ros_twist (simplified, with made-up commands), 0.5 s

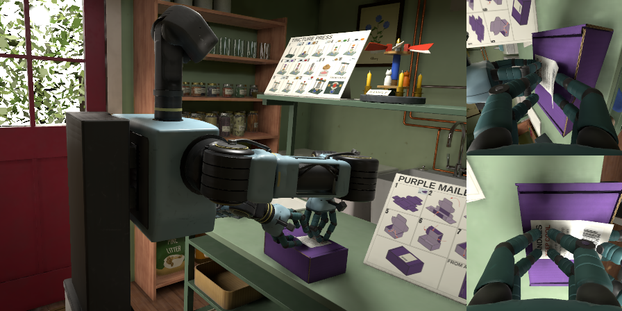R 515 -39 91, 1 0 -100, -100 2 -1, 9, tips 19 -12 131, 19 12 131, -19 12 131, -19 -11 131. L 435 -36 111, 85 -1 -53, -53 1 -85, 23, tips 19 23 131, 19 -17 131, -19 -16 131, -19 22 131. Base. Camera -274 -795 518, 53 83 -18, 85 -53 4

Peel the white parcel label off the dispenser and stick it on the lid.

right_twist: {linear: {x: 0.000, y: 0.000, z: 0.000}, angular: {x: 0.00, y: 0.00, z: 0.00}}
right_gripper: {position: 0.010}
right_thumb: {thumb_x: 0.000, thumb_y: 0.000, thumb_z: 0.000}
right_index: {index_x: 0.000, index_y: 0.000, index_z: 0.000}
right_middle: {middle_x: 0.000, middle_y: 0.000, middle_z: 0.000}
right_ring: {ring_x: 0.000, ring_y: -0.002, ring_z: 0.000}
left_twist: {linear: {x: -0.006, y: 0.001, z: 0.003}, angular: {x: 0.00, y: 0.00, z: 0.00}}
left_gripper: {position: 0.024}
left_thumb: {thumb_x: 0.000, thumb_y: 0.000, thumb_z: 0.000}
left_index: {index_x: 0.000, index_y: 0.000, index_z: 0.000}
left_middle: {middle_x: 0.000, middle_y: 0.000, middle_z: 0.000}
left_ring: {ring_x: 0.000, ring_y: 0.000, ring_z: 0.000}
cmd_vel: {linear: {x: 0.000, y: 0.000}, angular: {z: 0.000}}
